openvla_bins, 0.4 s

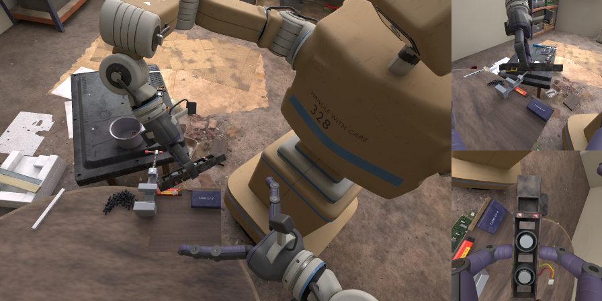R -77 52 488, 42 80 43, 46 23 -86, 26, tips 0 -23 130, 0 20 130. L 2 106 406, -64 -39 67, 76 -48 45, 126, tips 0 102 126, 0 -102 129. Camera 1121, 13 -57 -82

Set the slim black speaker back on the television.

88 80 175 145 173 184 23 128 128 128 128 128 128 128 128 128 128 128 128 255 128 128 128 128 128 128
